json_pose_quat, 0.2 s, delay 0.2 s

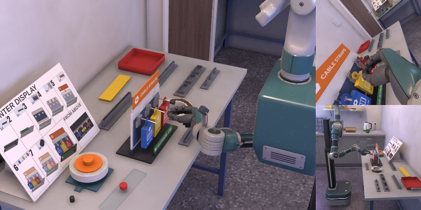R 459 -226 928, 98 -9 -19, -9 -100 1, 7, tips 16 35 124, 24 55 125, 7 58 126, -10 42 56, -22 42 51. Base. Camera -71 1083 1893, 34 -76 -55, -91 -41 0
{"arm": {"position": [0.459, -0.226, 0.928], "rotation": [0.031, 0.769, -0.031, 0.637], "gripper": 0.007, "thumb": [0.016, 0.035, 0.124], "index": [0.024, 0.055, 0.125], "middle": [0.007, 0.058, 0.126], "ring": [-0.010, 0.042, 0.056], "little": [-0.022, 0.042, 0.051]}, "base": [0.000, 0.000, 0.000]}

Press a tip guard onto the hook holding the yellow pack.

{"arm": {"position": [0.463, -0.225, 0.928], "rotation": [0.031, 0.769, -0.032, 0.637], "gripper": 0.000, "thumb": [0.017, 0.049, 0.119], "index": [0.023, 0.049, 0.123], "middle": [0.006, 0.050, 0.122], "ring": [-0.011, 0.042, 0.056]}}
